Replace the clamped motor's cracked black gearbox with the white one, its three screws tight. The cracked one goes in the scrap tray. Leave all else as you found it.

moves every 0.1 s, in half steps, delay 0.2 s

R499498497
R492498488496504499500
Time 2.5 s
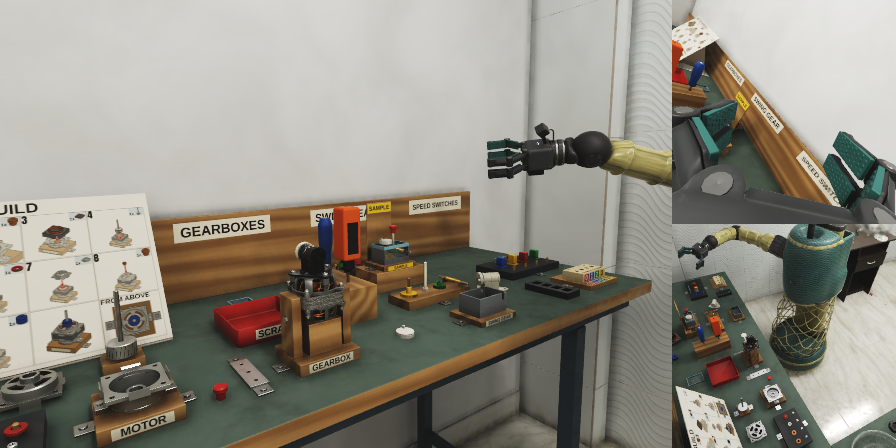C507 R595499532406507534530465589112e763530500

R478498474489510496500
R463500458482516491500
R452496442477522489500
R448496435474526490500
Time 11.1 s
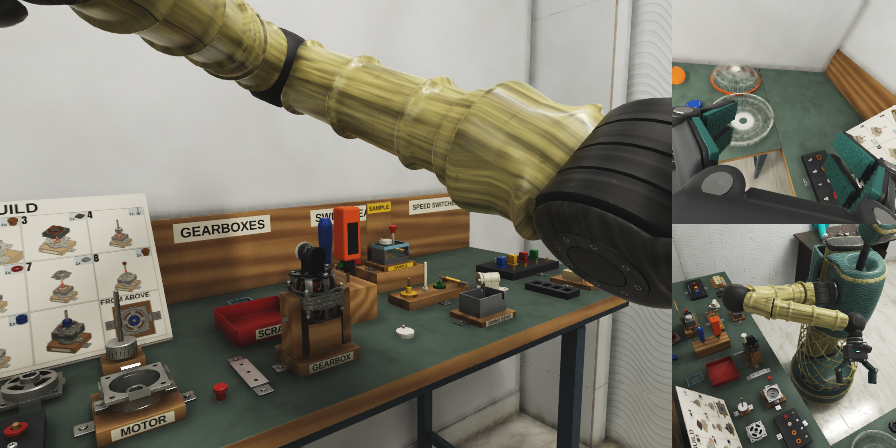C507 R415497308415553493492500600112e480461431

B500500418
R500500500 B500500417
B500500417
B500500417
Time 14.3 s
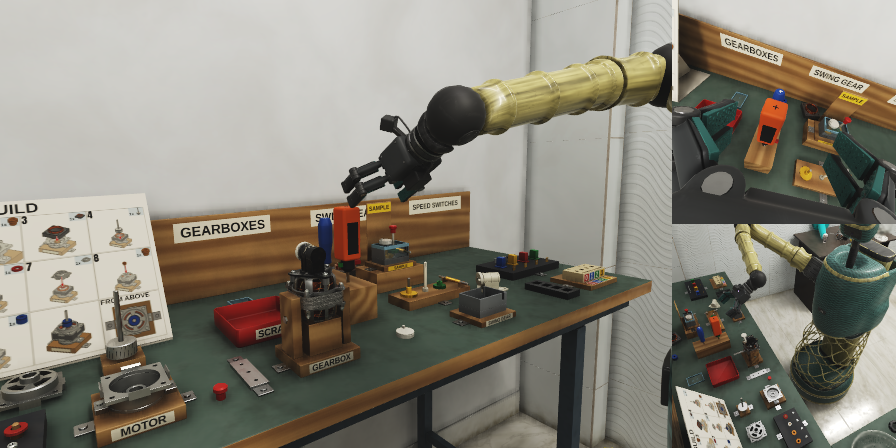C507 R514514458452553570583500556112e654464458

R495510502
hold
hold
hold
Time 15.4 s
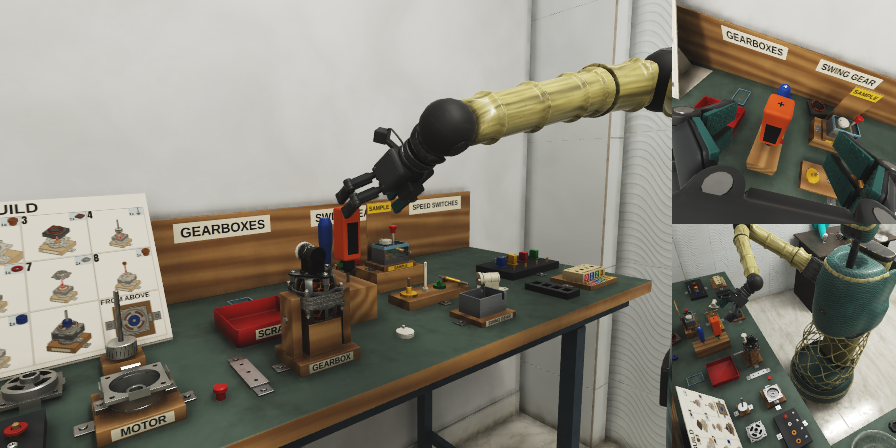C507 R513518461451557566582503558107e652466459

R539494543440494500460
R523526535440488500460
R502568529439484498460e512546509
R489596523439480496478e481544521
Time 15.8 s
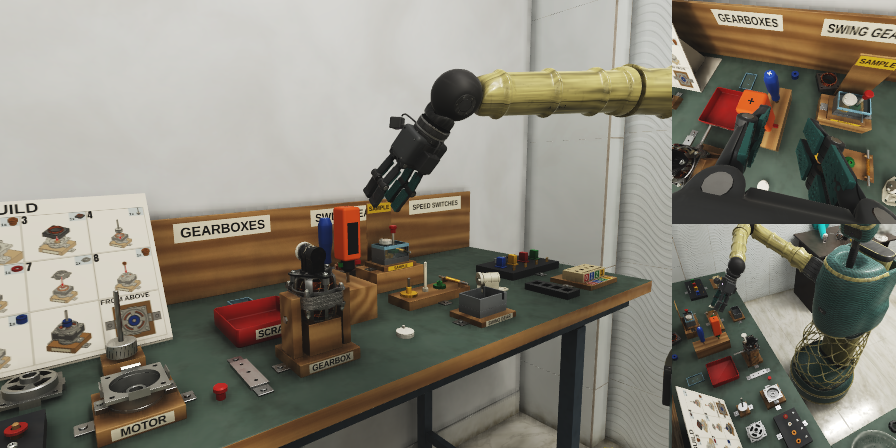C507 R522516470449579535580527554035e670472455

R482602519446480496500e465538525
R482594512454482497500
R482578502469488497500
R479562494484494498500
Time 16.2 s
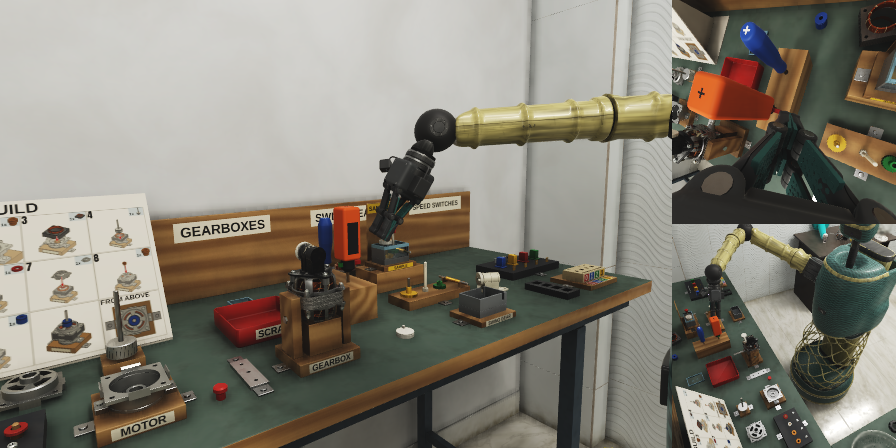C507 R519536475450586491573547549000e668482459

R477542487
R478526485
R478512485
R478504485
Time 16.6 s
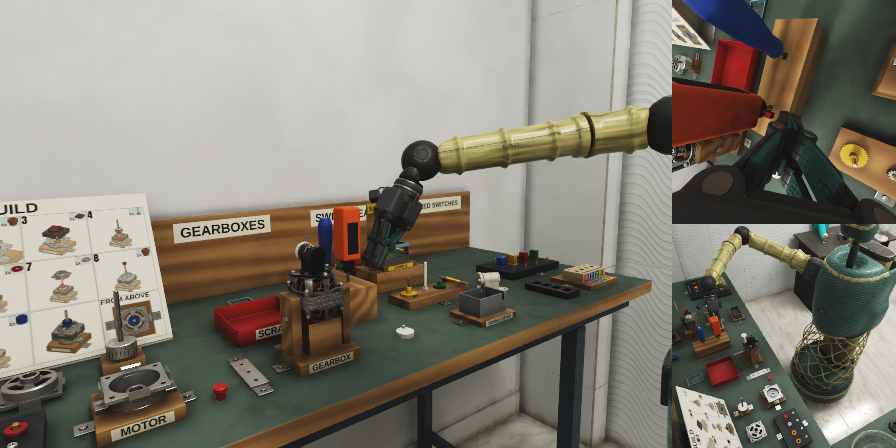C507 R515548474452585479572552547000e660485462

R482498486
R484498487
R488498491
R498498499
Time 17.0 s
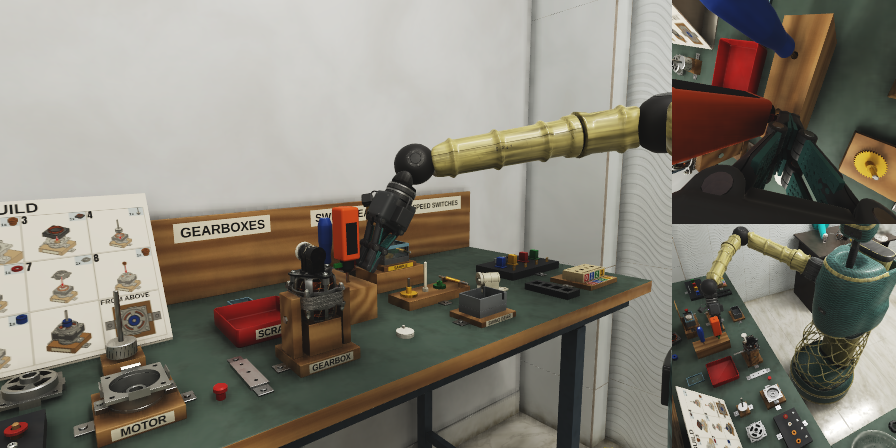C507 R511549471452585480572551547000e656484463

R513492510
R526478516500498500500
R533450519500498494500
R531426519504498484500
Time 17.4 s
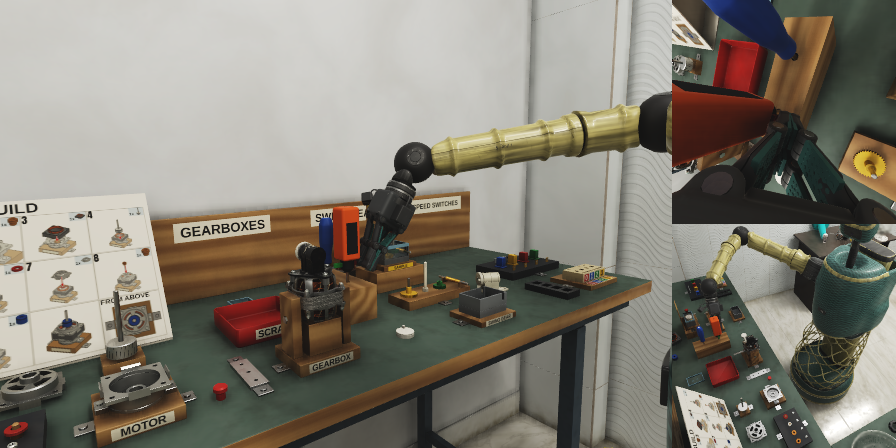C507 R511548472452585480572551547000e656484463

R525402514507496477500
R520390510508496473540e474444494
R513392510508498473500
R502406505508498473500
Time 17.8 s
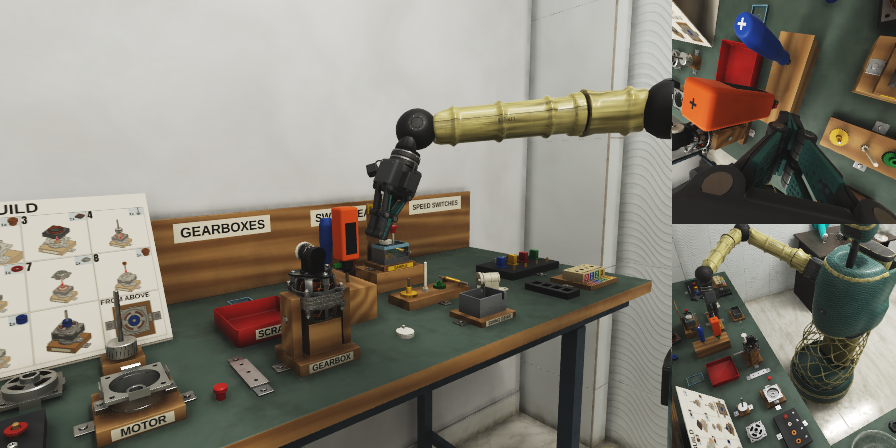C507 R518530476463591482576541550000e658478462

R470434488512498470500
R437458473516498470500
R422478468518500471500
R426492469517500472535
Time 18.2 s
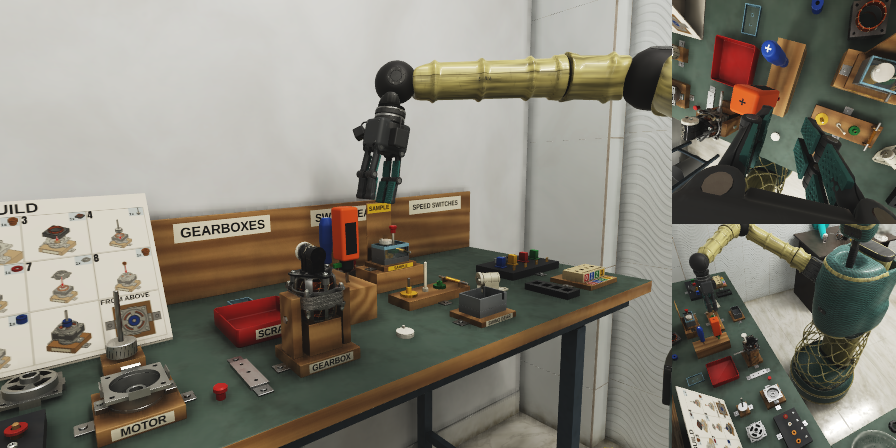C507 R516513475482598489582521553040e647464460

R448522480512500481500
R469548490506500490500
R488560498
R494558498e493526512
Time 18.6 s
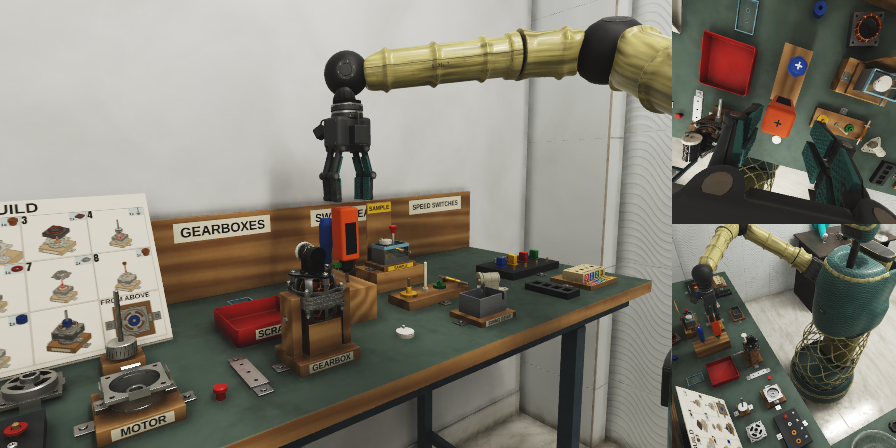C507 R502515470500600499584501554074e623452459

R498540499
R500524500
hold
R499502497
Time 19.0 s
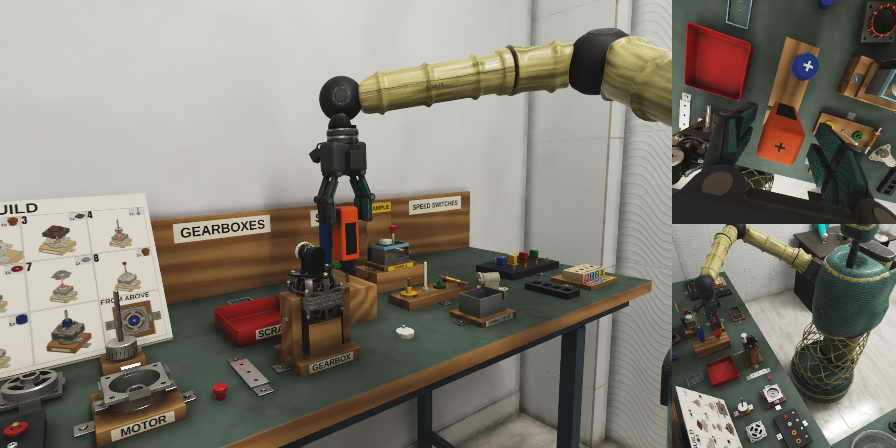C507 R501525470500600500584500555075e620456460

hold
R500498500
R502498501
hold
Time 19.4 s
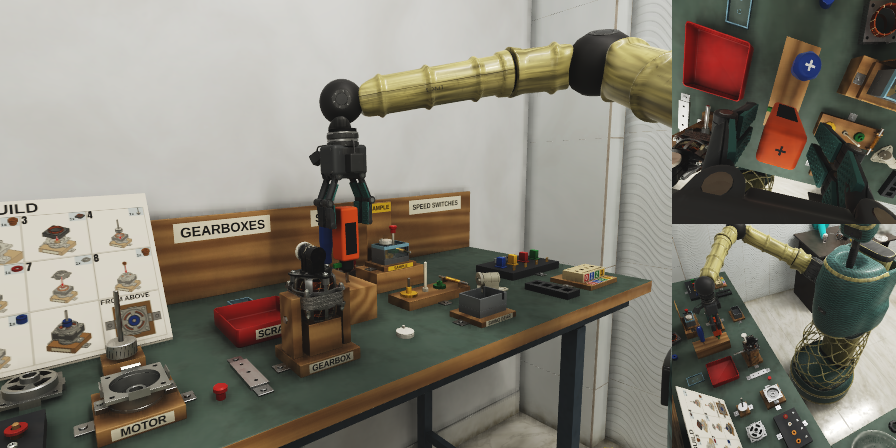C507 R501526470500600500584500555075e620457461

hold
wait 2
R496504499
R493508497502500501460
R493506495502500501460
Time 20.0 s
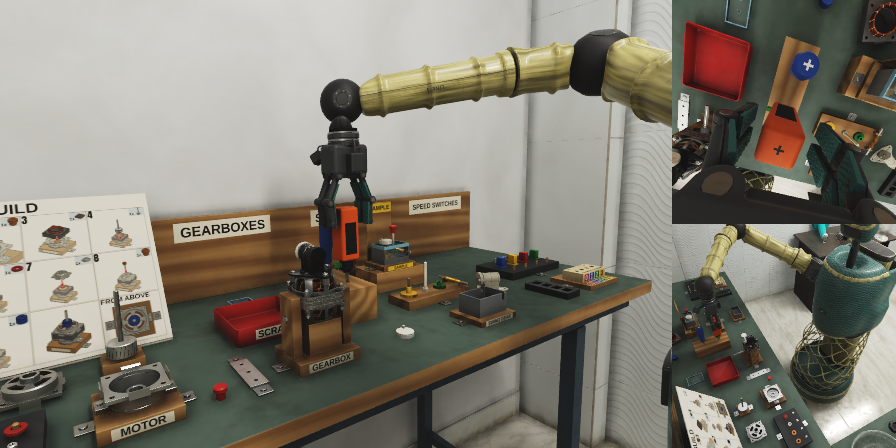C507 R501526470500600500584500555075e620457461

R497500497500500500460
R500498500500500500460
R500500500500500500490
R500500500500500500490
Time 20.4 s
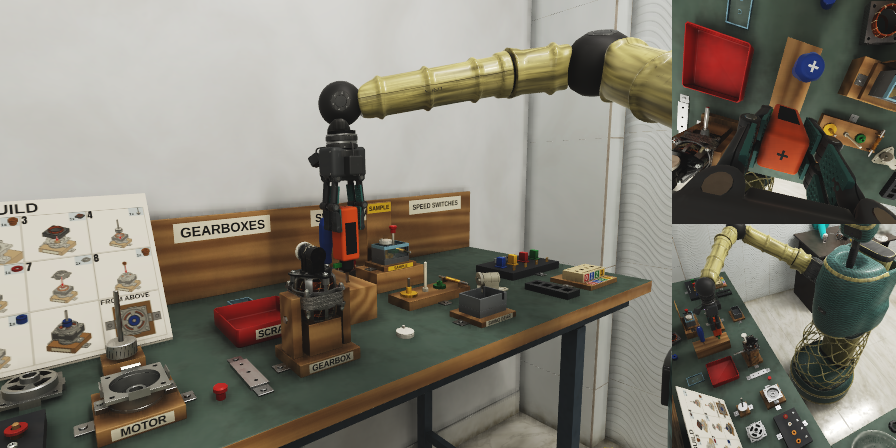C507 R500527470500600500584500555042e619457461

R499496497500500500490
R499480497
R500458500
R501442498
R499434497
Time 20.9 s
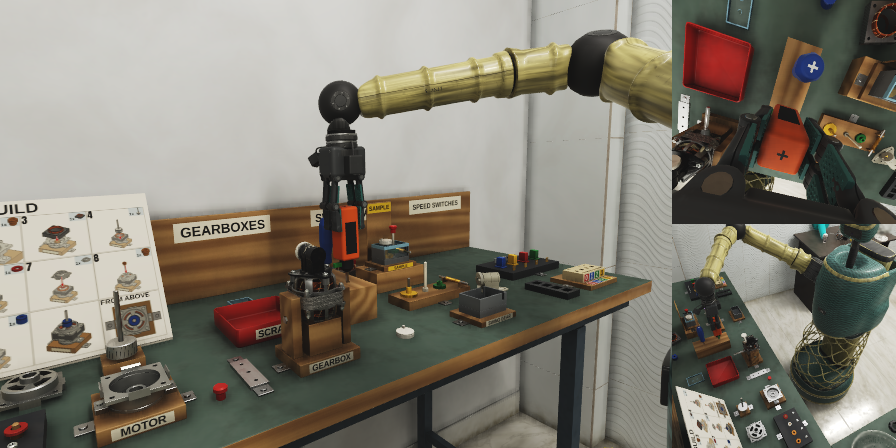C507 R500526470500600500584500555042e620456461

R498430499
R498428499
R501414498
R502402490
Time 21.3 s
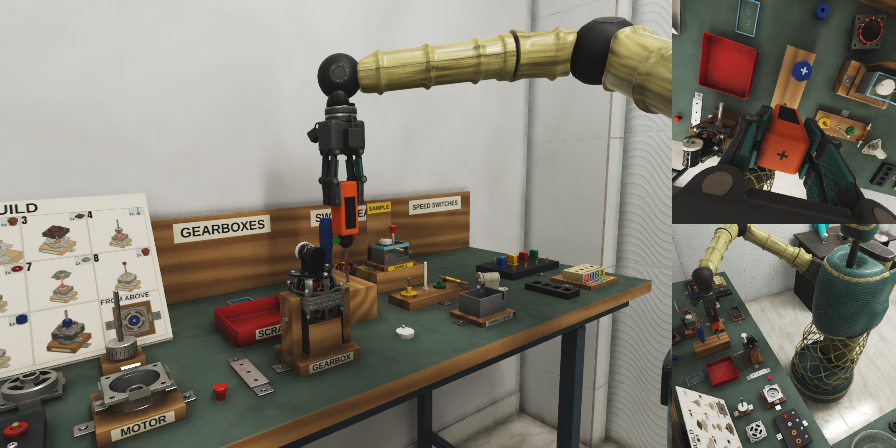C507 R500513470500600500584500555042e620451458

R506404464e505468483
R512420432
R517442406
R519460390
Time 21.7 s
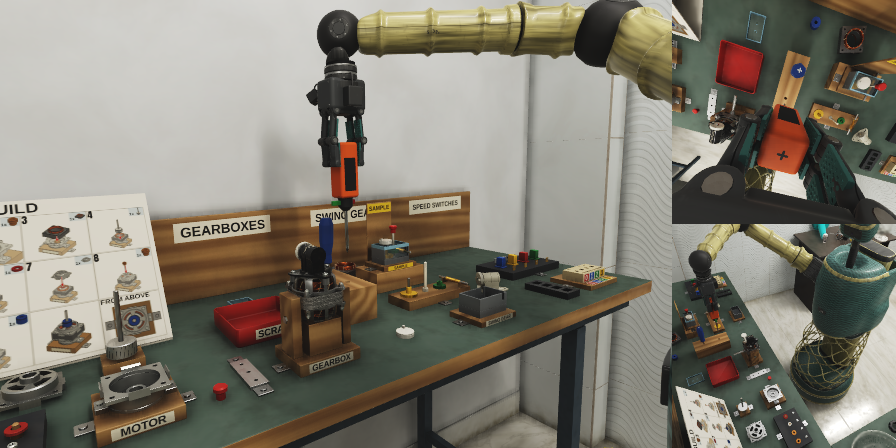C507 R501493466500600500584500554042e620444454

R514468387
R504470390
R485474400
R470482407
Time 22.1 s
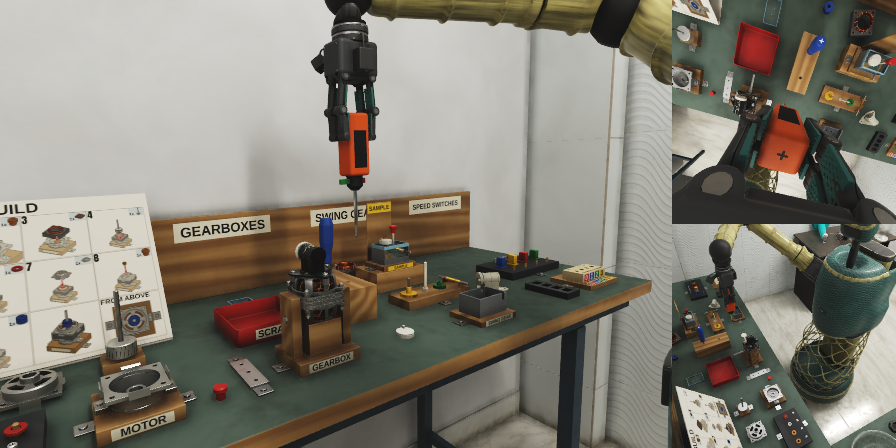C507 R505483444500600501584500555042e625437450

R460498411e453476484
R459512418e449484487
R467520431
R474518445
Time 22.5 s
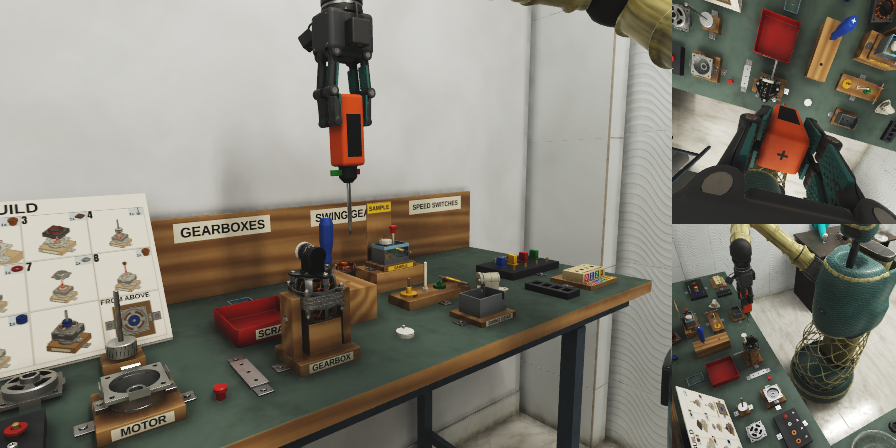C507 R500480423500600500584500555042e618430445

R482510463
R488506476
hold
R499500497
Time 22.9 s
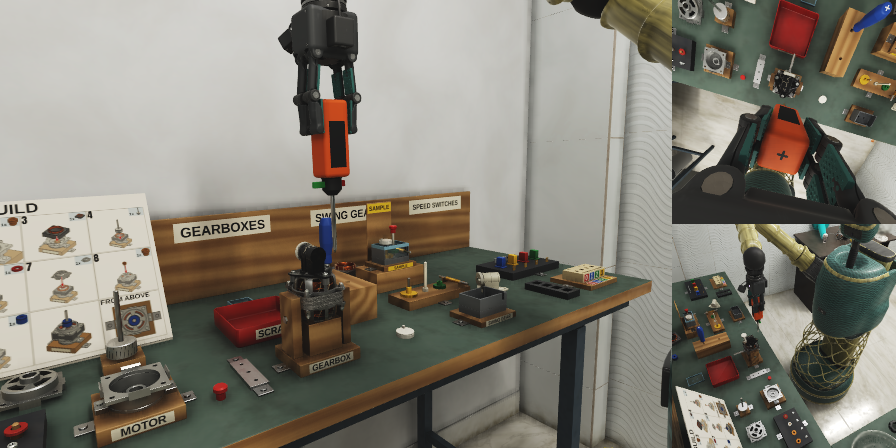C507 R495484411500600500584500555042e610427442

hold
hold
hold
hold
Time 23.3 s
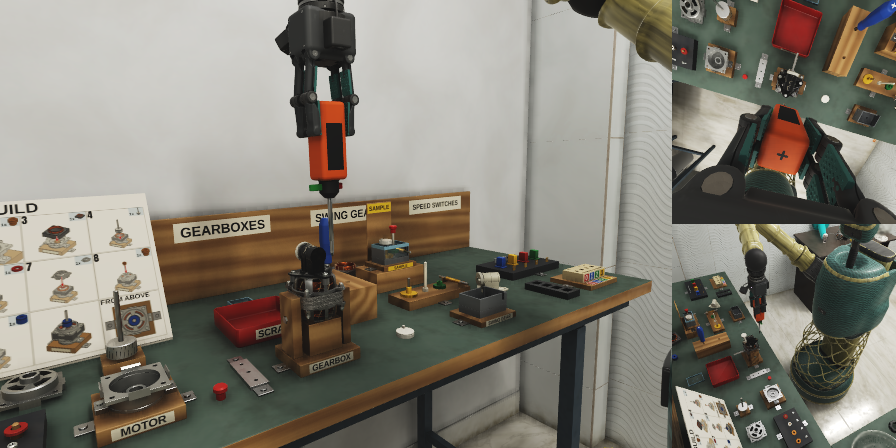C507 R494484410500600500584500555042e610427442

hold
R493506508
R487516516
R486522518
R488520515
R493514506
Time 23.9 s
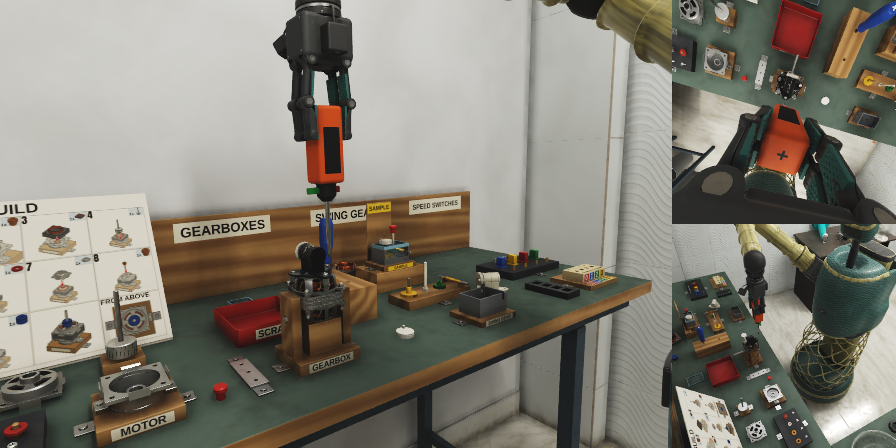C507 R492486411500600500584500555042e608428443

R497512501
R499512497
R501512498
R501514498
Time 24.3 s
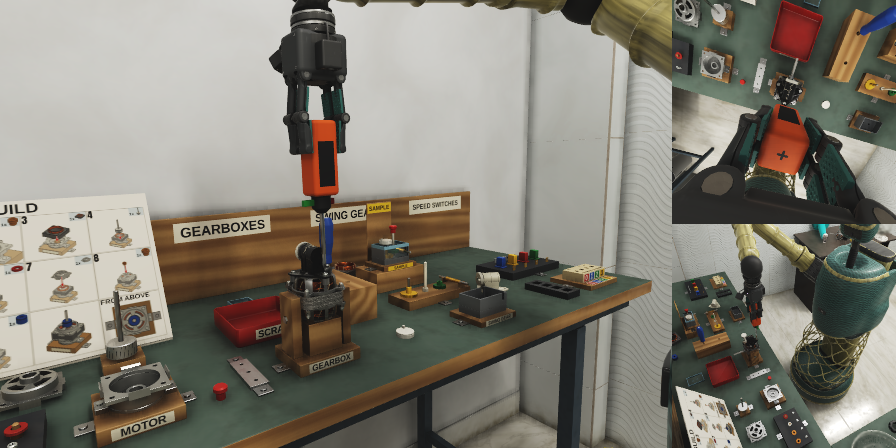C507 R491490413500600500584500555042e607430444

R501516498
hold
R497516501
R497516501
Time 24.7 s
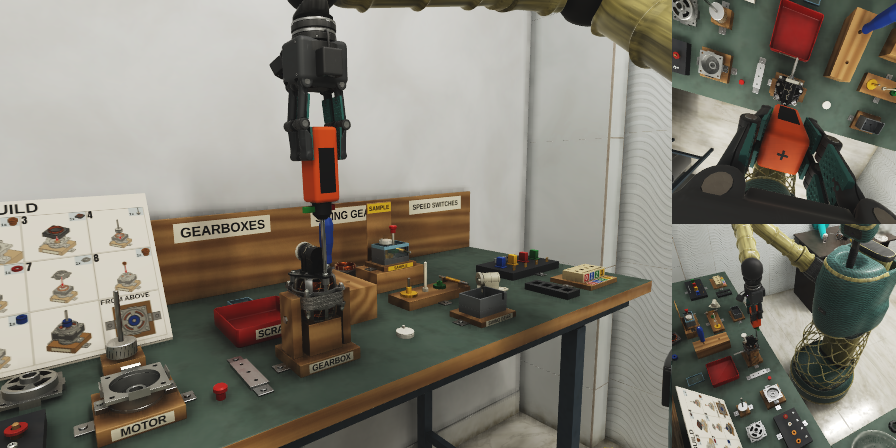C507 R491492413500600500584500554042e607430444

hold
hold
R500516500
hold
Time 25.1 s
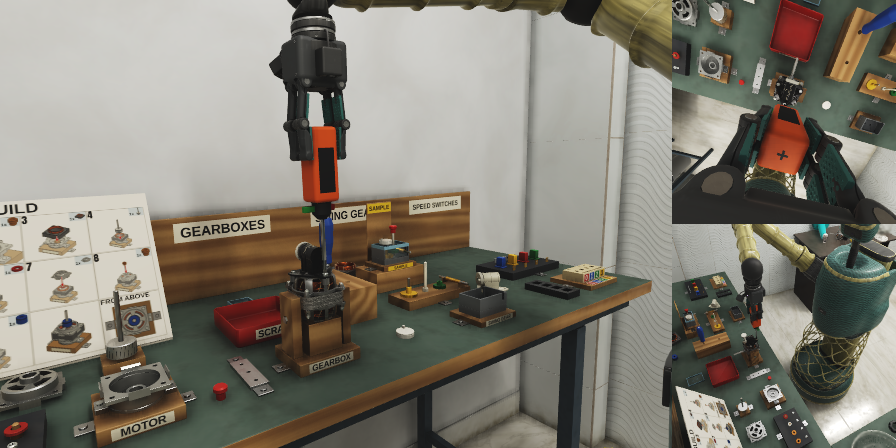C507 R491492413500600500584500554042e607430444

hold
hold
hold
hold
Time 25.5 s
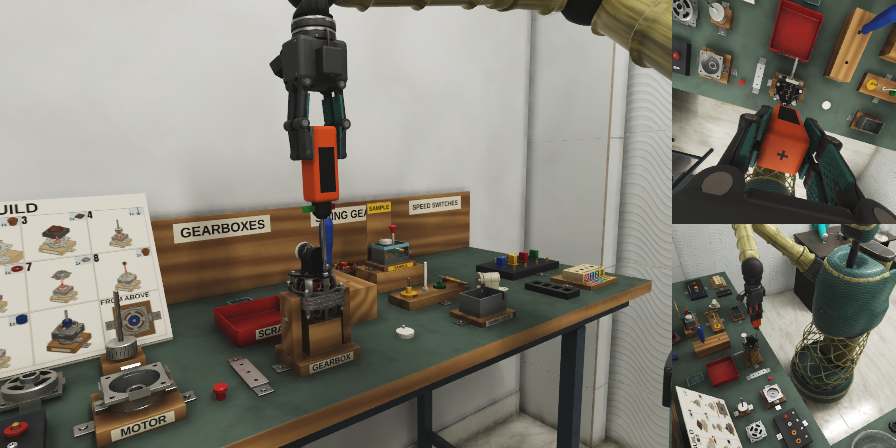C507 R491492413500600500584500554042e607430444

hold
R498516499
hold
hold
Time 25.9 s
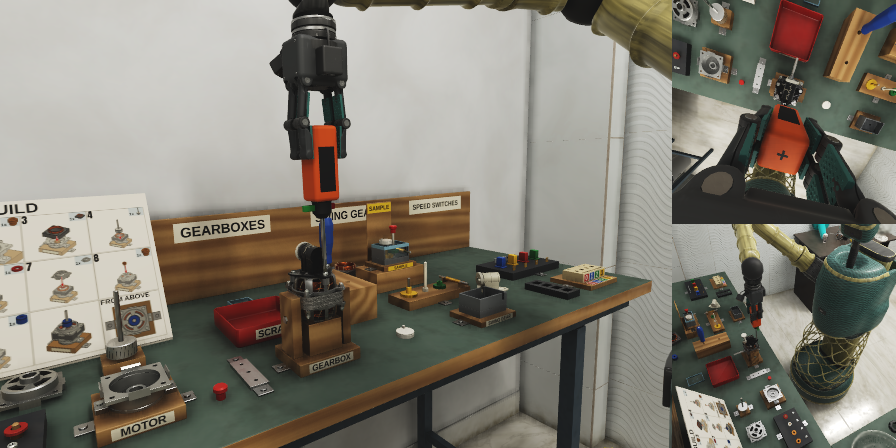C507 R491492413500600500584500554042e607430444

hold
hold
R499516502
hold
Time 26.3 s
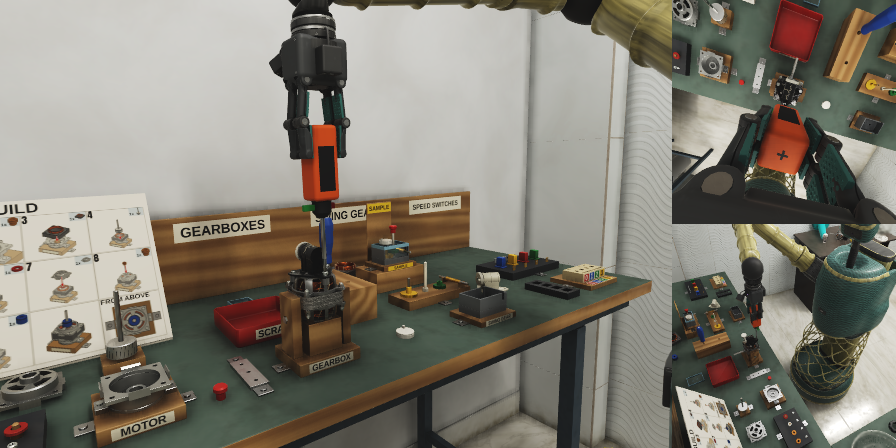C507 R491492413500600501584500554042e607430444

hold
hold
hold
hold
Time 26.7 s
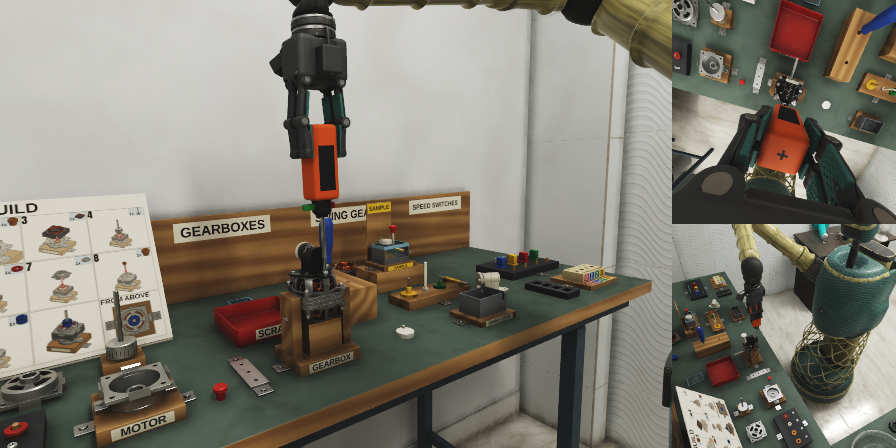C507 R491492413500600500584500554042e607430444

hold
R498518499
hold
R500518500
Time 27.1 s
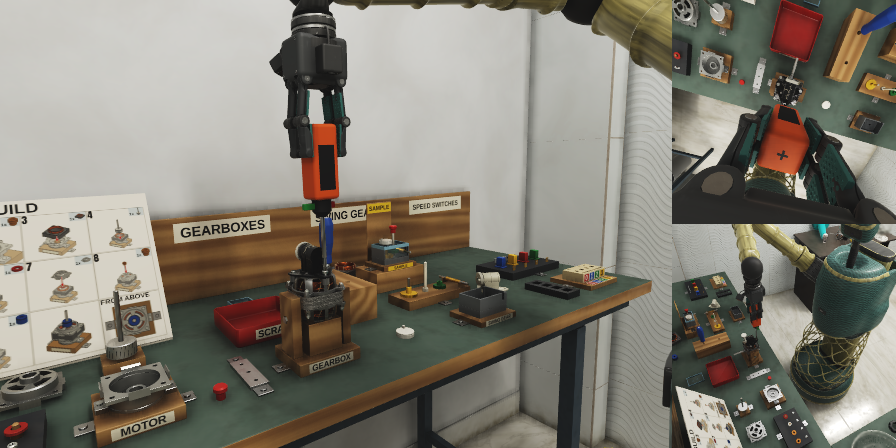C507 R491491413500600500584500554042e607430444

hold
hold
hold
hold
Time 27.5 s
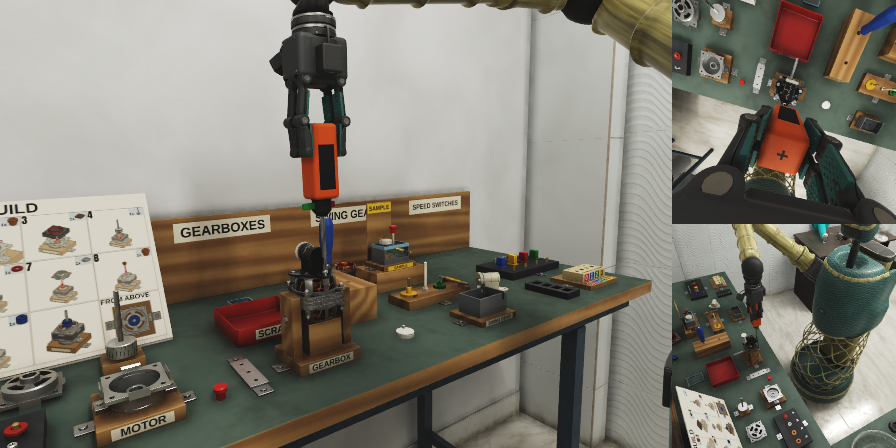C507 R491491413499600501584500554042e607430444

hold
hold
hold
hold
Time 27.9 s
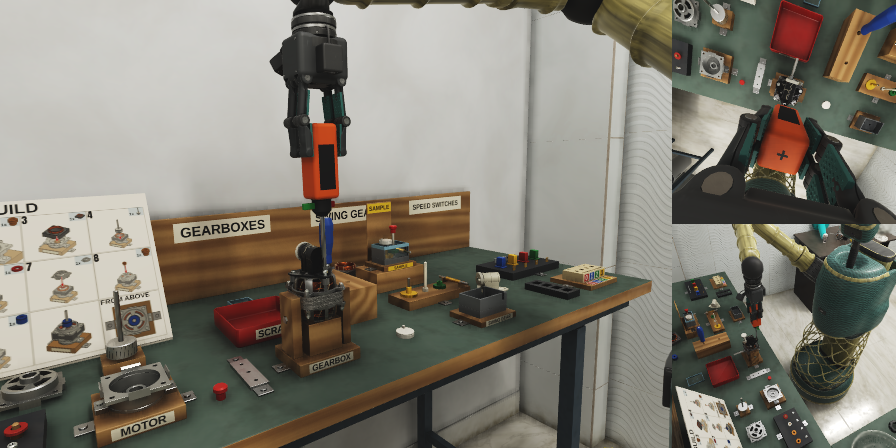C507 R491491413499600500584500554042e607430444

hold
hold
hold
hold
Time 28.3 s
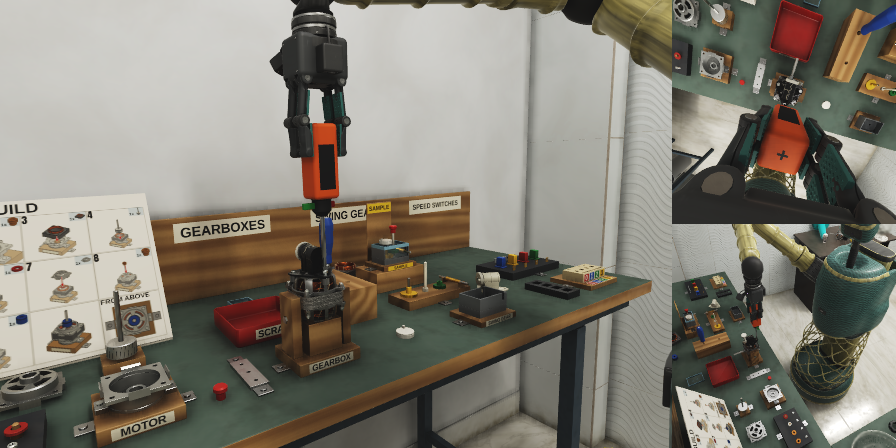C507 R491491413499600500584500554042e607430444

hold
hold
hold
hold
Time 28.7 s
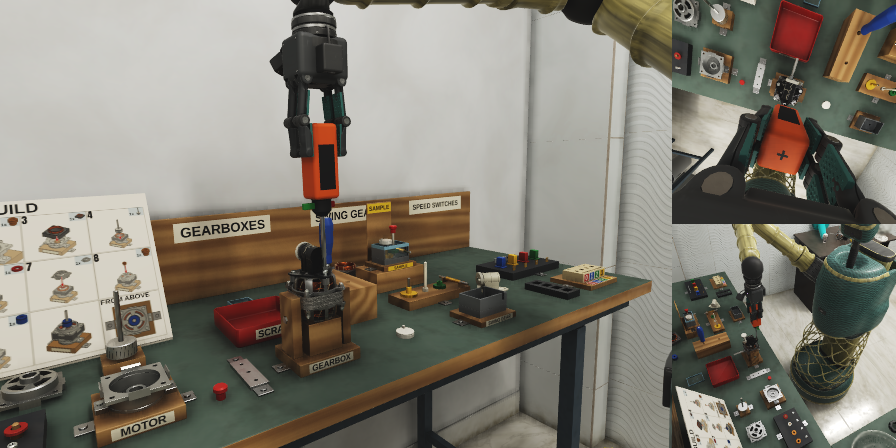C507 R491491413499600500584500554042e607430444

hold
hold
hold
hold
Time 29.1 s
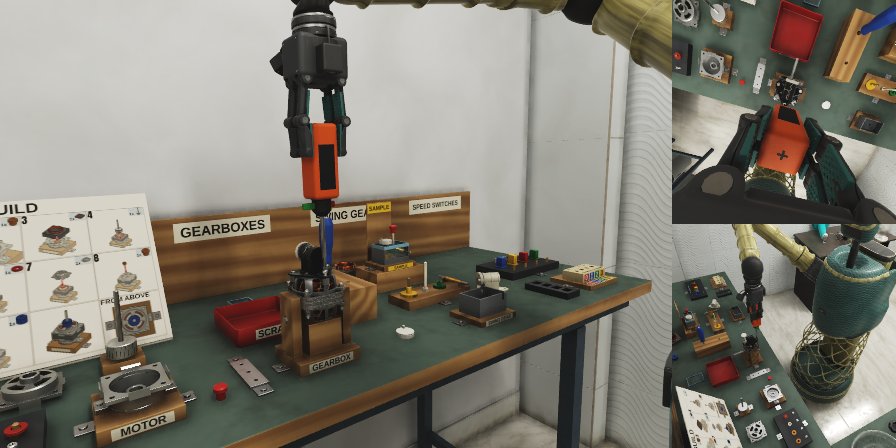C507 R491491413499600500584500554042e607430444

hold
hold
hold
R497498501
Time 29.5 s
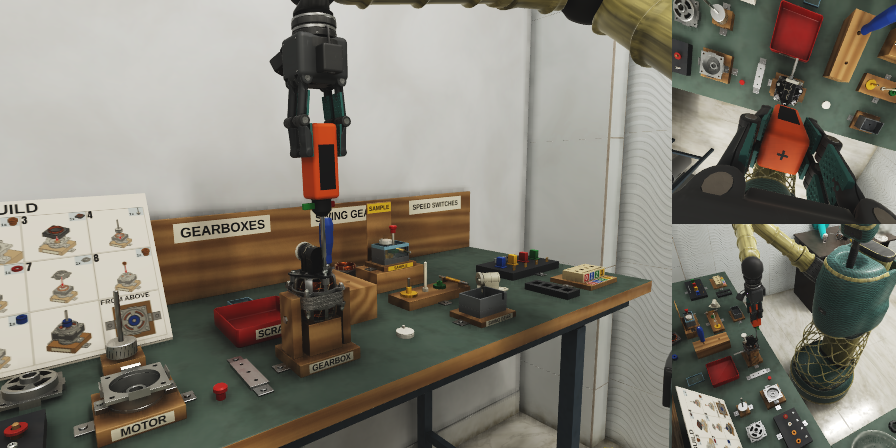C507 R491491413499600500584500554042e607430444

R496480500
R483468495
R469468492e469492492
R455486506
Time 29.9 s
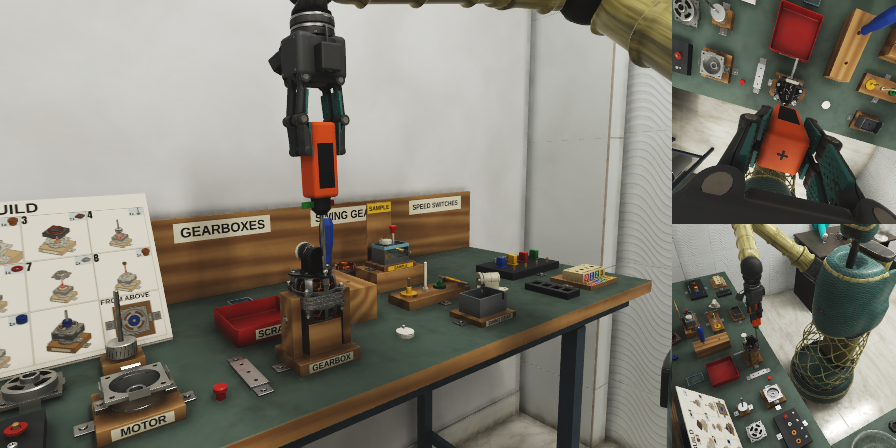C507 R490490414500600500584500555042e607429444

R447504525
R460512532
R475512527
R489514513
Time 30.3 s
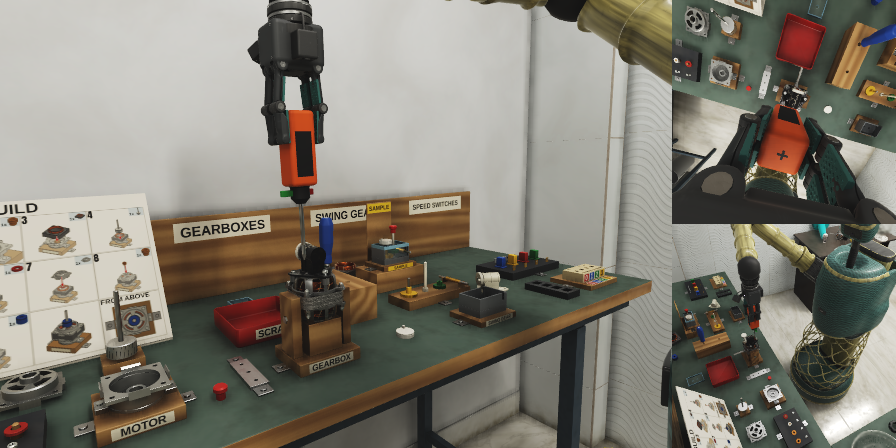C507 R481487415500600500584500555042e598429442

R496516505
R500514500
R502512501
R500514500
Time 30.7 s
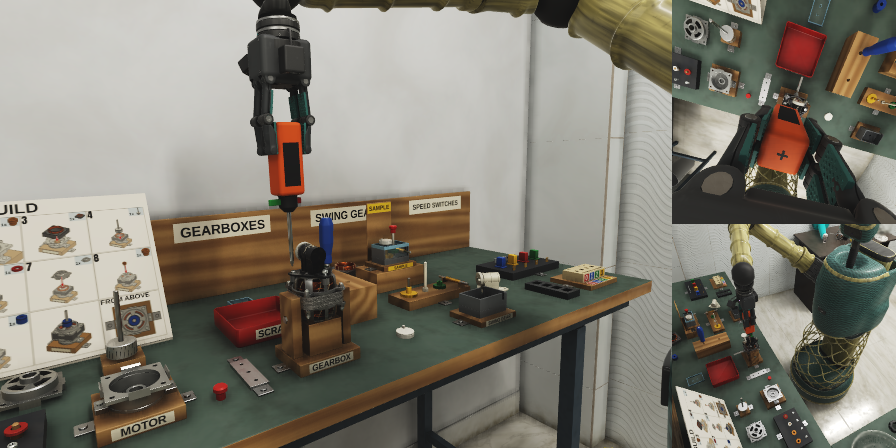C507 R478490419500600500584500555042e595431443

R501516498
R498516499
hold
hold
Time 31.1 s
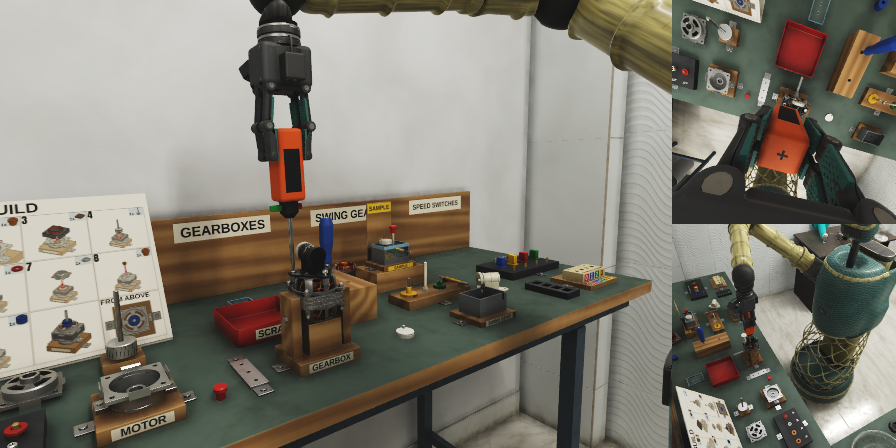C507 R478492419500600500584500554042e595431443

R500516500
hold
hold
hold
